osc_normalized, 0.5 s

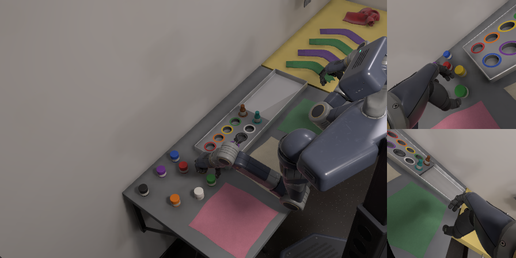R 475 -294 980, 0 0 -100, 92 40 0, 46, tips 15 16 124, 24 77 125, 7 77 125, -10 40 66, -22 39 59. L 424 353 882, 1 0 -100, -93 -36 -1, 57, tips 15 -11 124, 24 -83 126, 7 -83 125, -10 -40 66, -22 -39 60. Base. Camera -513 774 2207, 64 -26 -72, -47 -87 -11

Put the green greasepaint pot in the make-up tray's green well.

[0.000, 0.000, 0.000, 0.000, 0.000, 0.000, 0.03, 0.000, 0.000, 0.000, 0.000, 0.000, 0.000, 0.000, 0.000, 0.000, 0.000, 0.000, 0.000, 0.000, 0.000, 0.000, -0.002, 0.001, -0.077, 0.000, 0.000, 0.000, -0.20, 0.000, 0.000, 0.000, 0.000, 0.000, 0.000, 0.000, 0.000, 0.000, 0.000, 0.000, 0.000, 0.000, 0.000, 0.000, 0.000, 0.000, 0.000]
